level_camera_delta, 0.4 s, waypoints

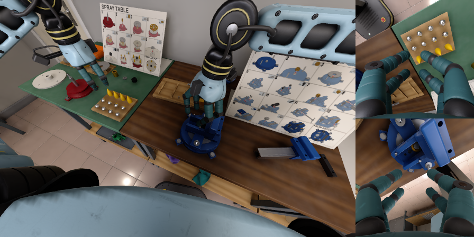R 63 293 214, -13 99 -11, 55 -2 -84, 39, tips 19 -28 131, 19 28 131, -19 28 131, -19 -28 131. L -277 273 335, 0 100 0, -66 0 75, 16, tips 19 17 131, 19 -16 131, -19 -16 131, -19 16 131. Base. Camera 454, 0 83 56, 100 0 0

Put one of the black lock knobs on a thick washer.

R524550656508518488501t500499500i500500500m500500500r500500500 L500500501500500500499t500499500i500500500m500500500r500500500 B500500500
